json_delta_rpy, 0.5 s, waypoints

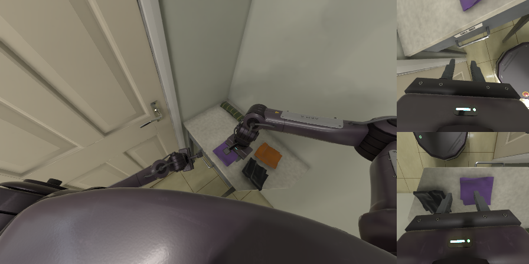R 411 -123 925, -4 4 -100, 65 76 0, 52. L 402 91 836, 48 -18 -86, -85 -36 -39, 37. Base. Head 9 57. Camera 124 11 1557, 53 8 -84, 15 -99 0

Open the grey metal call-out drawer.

{"right": {"position": {"x": -24.4, "y": -72.6, "z": 16.1}, "rotation": {"roll": -1.1, "pitch": -1.2, "yaw": 1.0}, "grip": 0.50}, "left": {"position": {"x": 11.8, "y": -18.7, "z": -22.4}, "rotation": {"roll": 9.3, "pitch": -11.6, "yaw": -28.9}, "grip": 0.31}}
